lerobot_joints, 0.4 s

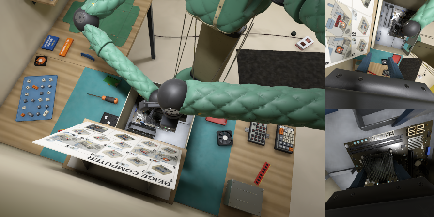R joints 64 26 -100 105 61 -76 65, 609 32 42, 0 0 -100, 34 -94 0, 69. L joints 112 46 -111 113 102 -80 -7, 715 188 461, 0 0 -100, -94 -34 0, 46. Torso joints 914. Base. Camera 901 297 1138, -28 -23 -93, -60 80 -1
{"right_j1.pos": 64.4, "right_j2.pos": 26.0, "right_j3.pos": -100.3, "right_j4.pos": 105.1, "right_j5.pos": 60.6, "right_j6.pos": -76.1, "right_j7.pos": 65.3, "right_grip.pos": 63, "left_j1.pos": 112.4, "left_j2.pos": 46.2, "left_j3.pos": -110.8, "left_j4.pos": 113.3, "left_j5.pos": 102.3, "left_j6.pos": -80.1, "left_j7.pos": -6.8, "left_grip.pos": 42, "t1.pos": 914.3, "forward.pos": 0.0, "left.pos": 0.0, "turn_left.pos": 0.0}

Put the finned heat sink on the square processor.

{"right_j1.pos": 64.6, "right_j2.pos": 26.0, "right_j3.pos": -100.3, "right_j4.pos": 105.3, "right_j5.pos": 60.4, "right_j6.pos": -76.4, "right_j7.pos": 65.5, "right_grip.pos": 73, "left_j1.pos": 112.3, "left_j2.pos": 46.2, "left_j3.pos": -110.8, "left_j4.pos": 113.2, "left_j5.pos": 102.2, "left_j6.pos": -80.0, "left_j7.pos": -6.9, "left_grip.pos": 42, "t1.pos": 914.7, "forward.pos": -0.1, "left.pos": 0.0, "turn_left.pos": 0.0}
